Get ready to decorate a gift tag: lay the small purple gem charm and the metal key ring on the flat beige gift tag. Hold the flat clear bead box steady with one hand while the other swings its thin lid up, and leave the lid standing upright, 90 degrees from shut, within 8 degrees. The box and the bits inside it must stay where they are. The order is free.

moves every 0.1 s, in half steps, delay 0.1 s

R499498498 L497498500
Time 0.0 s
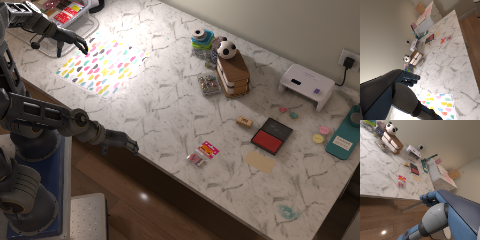C554 R434801442500600500599500515080t513490603i518589604m503590605r489590602e355700408 L381792544500600500401500485081t513510603i518411604m503411605r489410602e352700476

R499502498 L497502500
R497512500e500514500 L499512498e500514500
R497528500e499530498 L499528498e499530498
R498540501e500542500 L499540498e500542500
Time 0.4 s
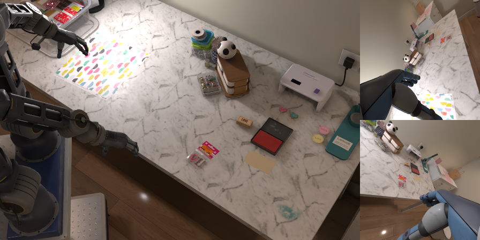C554 R434803442500600500599500515080t513490603i518589604m503590605r489590602e355701408 L381794543500600500401500485081t513510603i518411604m503411605r489410602e352701476

R500550500e508544507 L499548498e502544506
R499552498e509542508 L497552500e503544508
R499548498e504542505 L497546500e501542504
R497542500e500542500 L497540500e500542500
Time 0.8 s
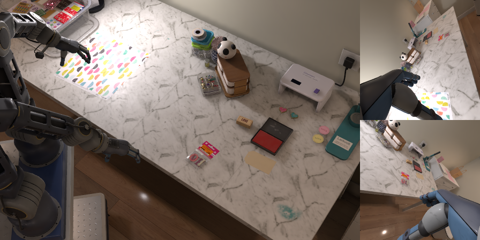C554 R434813442500600500599500515080t513490603i518589604m503590605r489590602e356710409 L381805543500600500401500485081t513510603i518411604m503411605r489410602e352710477

R497540500e499542498 L500538500e500542500
R497540500e500542500 L500540500e500542500
R500538500e500542500 L499540498e500542500
R500540500e500542500 L497540500e500542500
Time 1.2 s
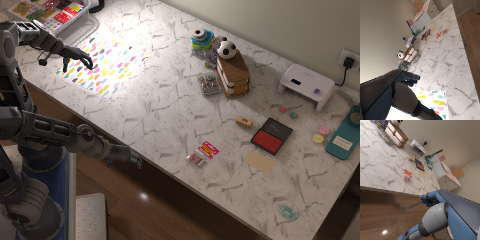C554 R434822442500600500599500515080t513490603i518589604m503590605r489590602e356719409 L381813544500600500401500485081t513510603i518411604m503411605r489410602e352719477

R499540498e500542500 L497540500e499542498
R497540500e499542498 L499540498e500542500
R497540500e499542498 L499540498e499542498
R499534498e495542496 L497534500e498542494
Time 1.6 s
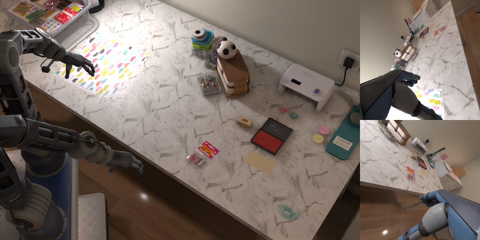C554 R434831442500600500599500515080t513490603i518589604m503590605r489590602e356728409 L381822543500600500401500485081t513510603i518411604m503411605r489410602e352728477

R499522498e490538493 L499520498e496536491
L497506500
hold
hold
